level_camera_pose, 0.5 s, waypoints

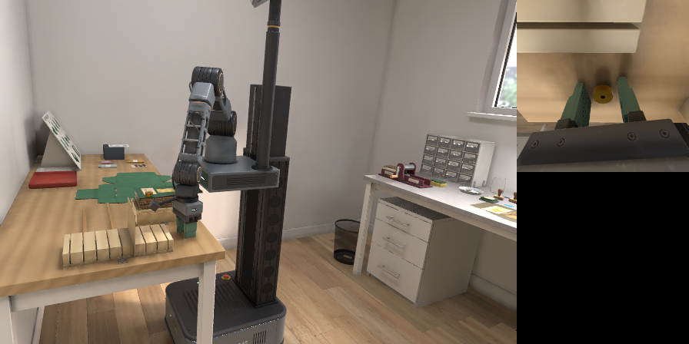R -195 446 994, 0 100 0, -61 0 79, 39. Base. Camera 460, 2 23 97, 100 -8 0
R451611498500600500439500579039 B500500500

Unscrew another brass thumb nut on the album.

R451591499500600499492501600039
